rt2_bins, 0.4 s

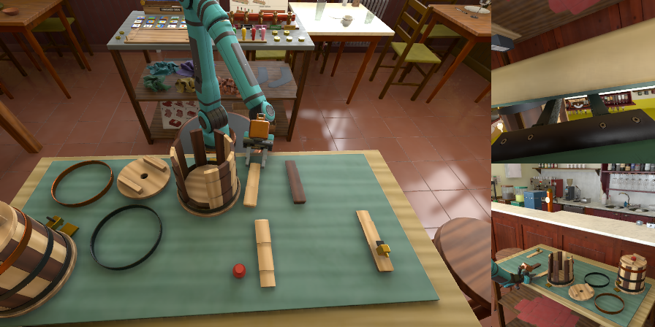R 480 366 27, 95 18 -24, -18 98 0, 46. Base. Camera 1002 485 661, -62 -18 -76, -32 95 3

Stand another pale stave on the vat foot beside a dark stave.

0 128 127 128 128 128 130 194 128 128 128
